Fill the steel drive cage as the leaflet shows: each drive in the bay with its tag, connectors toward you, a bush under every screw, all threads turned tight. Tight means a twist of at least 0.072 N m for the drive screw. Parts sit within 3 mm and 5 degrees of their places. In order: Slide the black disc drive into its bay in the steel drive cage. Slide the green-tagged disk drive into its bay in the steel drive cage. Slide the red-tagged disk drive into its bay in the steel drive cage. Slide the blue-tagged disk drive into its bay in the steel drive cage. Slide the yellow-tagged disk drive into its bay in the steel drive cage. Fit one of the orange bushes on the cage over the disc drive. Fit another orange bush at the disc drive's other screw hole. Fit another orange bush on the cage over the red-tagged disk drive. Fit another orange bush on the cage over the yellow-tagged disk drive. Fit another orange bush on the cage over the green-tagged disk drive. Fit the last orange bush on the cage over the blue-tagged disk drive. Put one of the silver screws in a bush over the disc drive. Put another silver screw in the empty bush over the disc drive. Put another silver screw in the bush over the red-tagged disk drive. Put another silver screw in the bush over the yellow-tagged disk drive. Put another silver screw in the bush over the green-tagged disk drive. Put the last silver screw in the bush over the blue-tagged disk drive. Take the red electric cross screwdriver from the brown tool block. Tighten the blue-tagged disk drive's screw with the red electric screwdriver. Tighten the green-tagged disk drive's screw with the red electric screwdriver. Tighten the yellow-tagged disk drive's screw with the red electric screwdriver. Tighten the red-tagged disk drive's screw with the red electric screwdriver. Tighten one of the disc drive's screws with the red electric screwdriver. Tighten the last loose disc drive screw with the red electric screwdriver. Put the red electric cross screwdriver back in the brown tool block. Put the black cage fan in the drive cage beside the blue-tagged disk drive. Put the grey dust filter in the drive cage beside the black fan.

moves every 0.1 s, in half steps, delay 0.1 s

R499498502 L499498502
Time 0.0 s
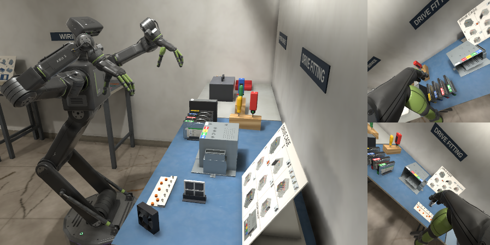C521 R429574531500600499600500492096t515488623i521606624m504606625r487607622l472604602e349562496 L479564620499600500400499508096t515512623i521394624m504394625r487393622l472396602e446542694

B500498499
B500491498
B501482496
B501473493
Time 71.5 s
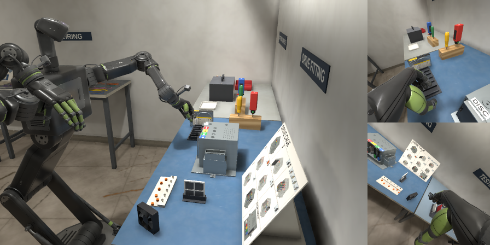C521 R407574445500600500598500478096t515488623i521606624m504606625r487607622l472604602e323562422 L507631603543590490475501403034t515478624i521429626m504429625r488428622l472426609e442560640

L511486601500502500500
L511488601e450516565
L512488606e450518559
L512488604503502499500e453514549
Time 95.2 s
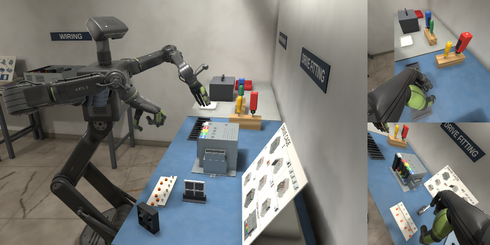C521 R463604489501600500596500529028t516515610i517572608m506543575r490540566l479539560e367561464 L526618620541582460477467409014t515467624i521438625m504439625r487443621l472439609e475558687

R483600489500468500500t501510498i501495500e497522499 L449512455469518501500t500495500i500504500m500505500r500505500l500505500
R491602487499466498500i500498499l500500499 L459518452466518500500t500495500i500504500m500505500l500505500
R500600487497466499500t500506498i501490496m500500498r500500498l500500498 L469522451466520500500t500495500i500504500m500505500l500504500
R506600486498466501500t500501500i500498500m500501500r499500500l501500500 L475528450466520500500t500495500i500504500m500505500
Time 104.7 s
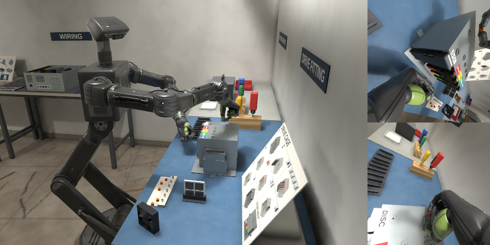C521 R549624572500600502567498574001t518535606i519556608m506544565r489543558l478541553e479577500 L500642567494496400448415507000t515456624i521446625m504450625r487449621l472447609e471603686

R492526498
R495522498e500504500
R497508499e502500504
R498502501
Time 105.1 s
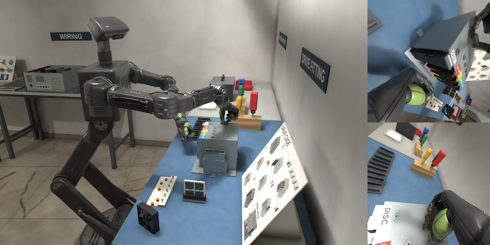C521 R548629572500600502567499574001t518535606i519556608m506544565r489543558l478541553e479579500 L500642567494496400448415507000t515456624i521446625m504450625r487449621l472447609e471603686

Rt500503499i500497498
Rt500501500i500499500
Rt500499500i500501500
Rt500497500i500503500
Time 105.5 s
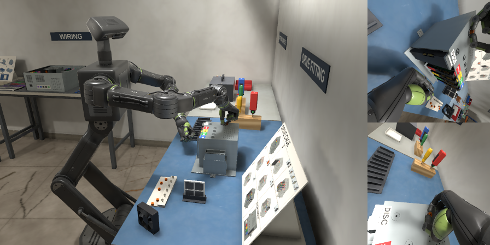C521 R548629572500600502567498574001t518534606i519556608m506544565r489543558l478541553e479579500 L500642567494496400448415507000t515456624i521446625m504450625r487449621l472447609e471603686

Rt500495502i500505500
R497498499t500496500
Rt500499500i499504500m500499503r500500502l500500502
Rt500500499
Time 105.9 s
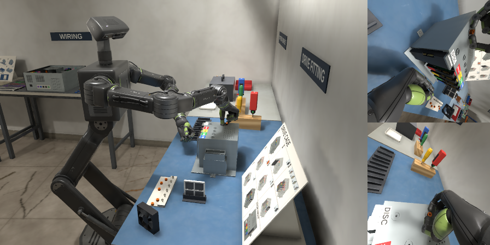C521 R548629572500600502567498574007t518531607i519561608m506544565r489543558l478541553e479579500 L500642567494496400448415507000t515456624i521446625m504450625r487449621l472447609e471603686

Rm500500505r500500503l500500502
R497492499m500500505l500500502
R497488499m500500505r501497504l501498503
R497480499r500498504l501498503
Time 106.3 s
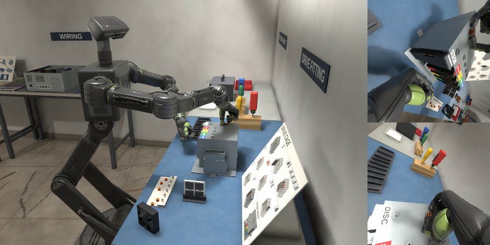C521 R548629572500600502567499574007t518531606i518563608m506544570r490542561l478541555e479579500 L500642567494496400448415507000t515456624i521446625m504450625r487449621l472447609e471603686

R497478499m500500502l501499503
R498484501r500500502
Rr500500502
Rl500500501
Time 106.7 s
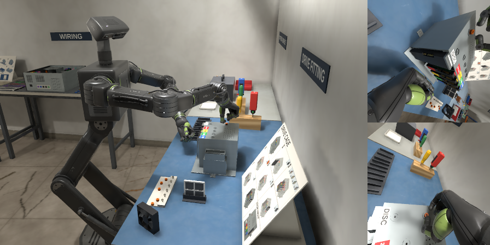C521 R548626572500600502567498574007t518531606i518563608m507543574r490540565l479540559e479578500 L500642567494496400448415507000t515456624i521446625m504450625r487449621l472447609e471603686

R497498499
R496498497
R492500489
R488502482
R489506483
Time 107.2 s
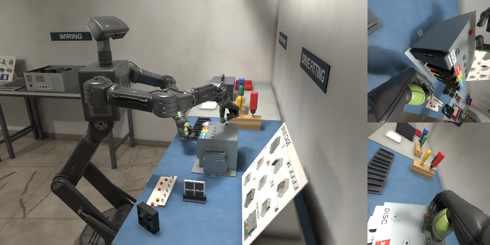C521 R548626571500600502567498574007t518531606i518563608m507543574r490540566l478539560e479578498 L500642567494496400448415507000t515456624i521446625m504450625r487449621l472447609e471603686

R491510487
R494508494
hold
R497500499
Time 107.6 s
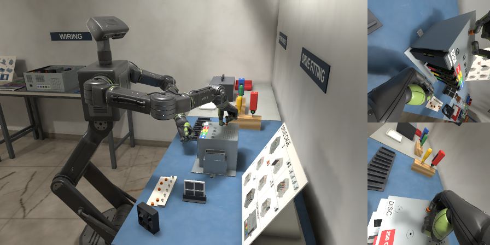C521 R546628568500600502567498574007t518531606i518563608m507543574r490540566l478539560e477579496 L500642567494496400448415507000t515456624i521446625m504450625r487449621l472447609e471603686

R496502500
R494502501
R493500499
R495496498
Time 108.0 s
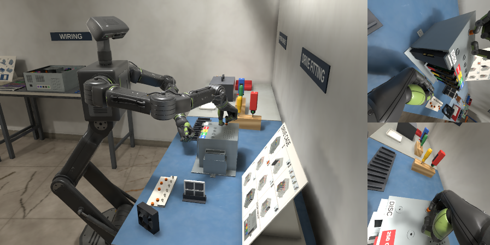C521 R546628568500600502567498574007t518531606i518563607m507543574r490540566l478539560e477579496 L500642567494496400448415507000t515456624i521446625m504450625r487449621l472447609e471603686

R499492498
R500486500
R498482501
hold
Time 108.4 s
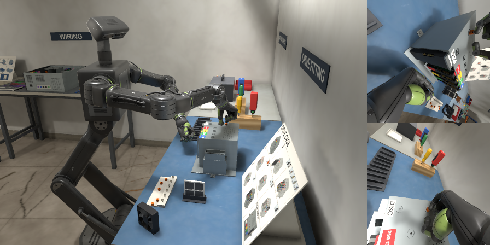C521 R546627568500600502567498574007t518531606i518563608m507543574r490540566l478539560e477578495 L500642567494496400448415507000t515456624i521446625m504450625r487449621l472447609e471603686

R497494499
hold
hold
R496508497
R495514496
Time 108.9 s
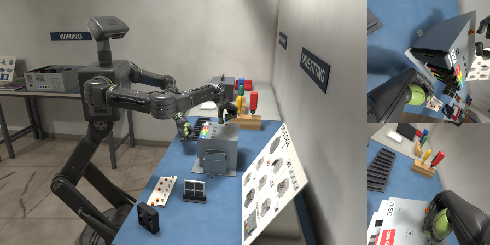C521 R546625568500600502567498574007t518531606i518563608m507543574r490540566l478539560e477578495 L500642567494496400448415507000t515456624i521446625m504450625r487449621l472447609e471603686

R496512497 Li500502500
hold
R498500501 Li500502499
R499500503
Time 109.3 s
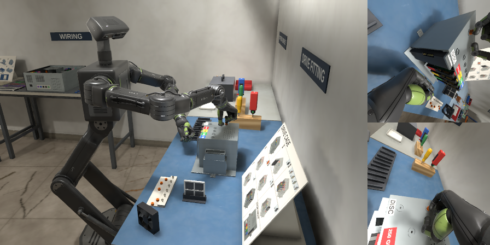C521 R546628568500600502567498574007t518531606i518563608m507543574r490540566l478539560e477579495 L500642567494496400448415507000t515456624i522446626m504450625r487449621l472447609e471603686

R498500505
hold
R498494501
R499490498
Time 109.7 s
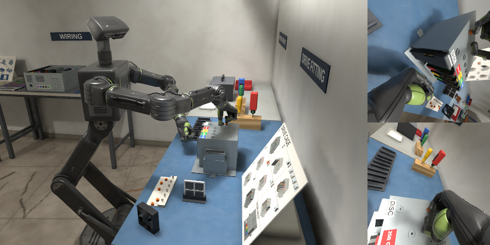C521 R546628568500600502567498574007t518531606i518563608m507543574r490540566l478539560e477579496 L500642567494496400448415507000t515456624i522446625m504450625r487449621l472447609e471603686

R499484498
R497484499e500488500
R498488501 Li499503499
R498494501
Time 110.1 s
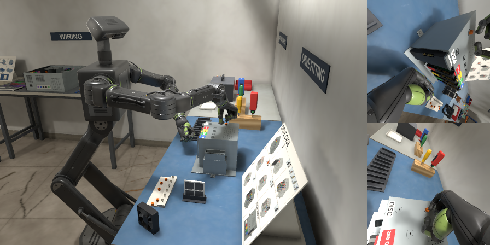C521 R546626568500600502567498574007t518531606i518563608m507543574r490540566l478539560e477578495 L500642567494496400448415507000t515456624i522446625m504450625r487449621l472447609e471603686

hold
hold
R489494483t500499501i500501500
R479490464
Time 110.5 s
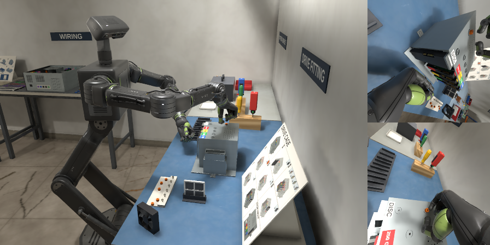C521 R545625567500600502567499574007t518531606i518563608m507543574r490540566l478539560e476577494 L500642567494496400448415507000t515456624i521446625m504450625r487449621l472447609e470603686

R467484443500498500500t500499500
R457482428500496500500
R450480415500494500500
R447480408e439492428
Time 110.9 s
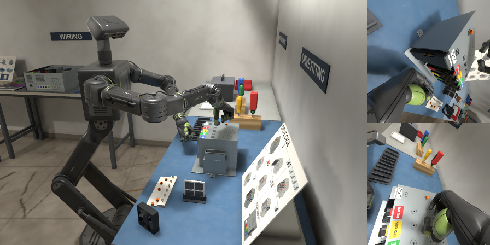C521 R538622554501600502566498575009t518530606i518564608m507543574r490540566l478539560e470577484 L500642567494496400448415507000t515456624i521446625m504450625r487449621l472447609e470603686

R448478406501496502500e434490431
R447480408501494502500
R440492412498494501500
R433508418498494501500
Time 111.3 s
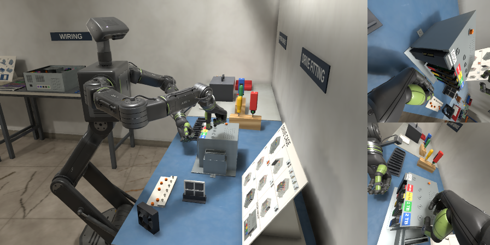C521 R524618532501600502562498578009t518530606i518564608m507543574r490540566l478539560e451576466 L500642566494496400448415507000t515456624i521446625m504450625r487449621l472447609e471603686

R429530427
R426544437501496502500
R424554447500496500500
R425558452500496500500
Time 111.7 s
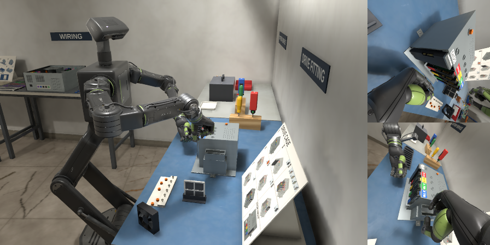C521 R511626518501600502560498580009t518530606i518564608m507543574r490540566l478539560e437578458 L500642566494496400448415507000t515456624i521446625m504450625r487449621l472447609e471603686

R425562454
R425562454498496501500
R424562455
R424562455500496500500
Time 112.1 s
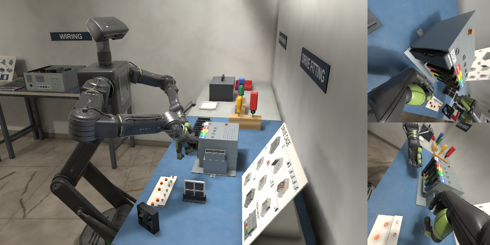C521 R494640508501600501558498582009t518530606i518564608m507543574r490540566l478539560e419578453 L500642566494496400448415507000t515456624i521446625m504450625r487449621l472447609e471603686

R425562452
R425560454498498501500
R430556458499496503500
R436550461
